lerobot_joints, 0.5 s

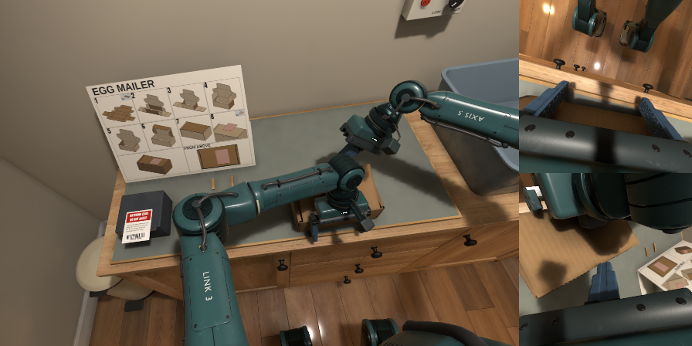R joints 87 26 -92 74 -58 67 -140, 518 -10 156, -15 59 -79, 4 81 59, 0. L joints 78 16 -95 90 94 -85 77, 381 6 43, -28 -2 -96, -6 100 -1, 110. Torso joints 361. Base. Camera 163 174 718, 53 2 -85, -10 -99 -8
{"right_j1.pos": 87.4, "right_j2.pos": 25.5, "right_j3.pos": -92.4, "right_j4.pos": 74.2, "right_j5.pos": -58.1, "right_j6.pos": 66.6, "right_j7.pos": -139.9, "right_grip.pos": 0, "left_j1.pos": 77.8, "left_j2.pos": 15.5, "left_j3.pos": -95.1, "left_j4.pos": 89.7, "left_j5.pos": 94.3, "left_j6.pos": -84.6, "left_j7.pos": 77.1, "left_grip.pos": 100, "t1.pos": 361.3, "forward.pos": 0.0, "left.pos": 0.0, "turn_left.pos": 0.0}

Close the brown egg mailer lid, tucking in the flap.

{"right_j1.pos": 83.4, "right_j2.pos": 27.8, "right_j3.pos": -92.3, "right_j4.pos": 77.0, "right_j5.pos": -58.4, "right_j6.pos": 64.6, "right_j7.pos": -140.8, "right_grip.pos": 0, "left_j1.pos": 77.2, "left_j2.pos": 15.8, "left_j3.pos": -95.1, "left_j4.pos": 90.7, "left_j5.pos": 94.9, "left_j6.pos": -84.9, "left_j7.pos": 78.0, "left_grip.pos": 100, "t1.pos": 360.9, "forward.pos": 0.0, "left.pos": 0.1, "turn_left.pos": 0.0}
